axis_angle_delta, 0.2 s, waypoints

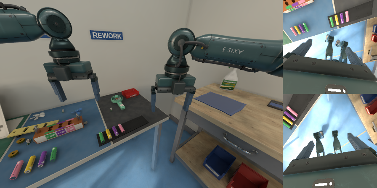R 399 -118 256, 0 0 -100, 0 -100 0, 110. L 419 202 295, 0 0 -100, 0 -100 0, 110. Base. Head -2 27. Camera 120 -3 460, 89 -4 -46, -4 -100 0

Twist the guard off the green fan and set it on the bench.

right position: 0.0 0.0 0.0
left position: 0.0 0.0 0.0
base: 4.5 3.1 -4.2
